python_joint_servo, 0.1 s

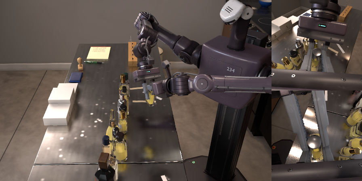R joints -23 113 47 124 -54 32 -89, 451 -170 173, 28 52 -81, 91 -40 6, 22. L joints 122 23 -111 95 -6 42 -81, 449 -163 226, -21 -84 -49, -96 27 -5, 21. Torso joints 670. Camera 1227 480 855, -61 -58 -54, -69 72 0
right.servo_j([-0.407, 1.971, 0.826, 2.161, -0.940, 0.566, -1.551])
right.gripper.move(0.022)
left.servo_j([2.124, 0.402, -1.936, 1.658, -0.100, 0.736, -1.412])
left.gripper.move(0.021)
torso.move(0.670)

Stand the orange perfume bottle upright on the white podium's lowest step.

right.servo_j([-0.408, 1.972, 0.827, 2.161, -0.940, 0.566, -1.549])
right.gripper.move(0.000)
left.servo_j([2.123, 0.403, -1.935, 1.658, -0.099, 0.737, -1.411])
left.gripper.move(0.041)
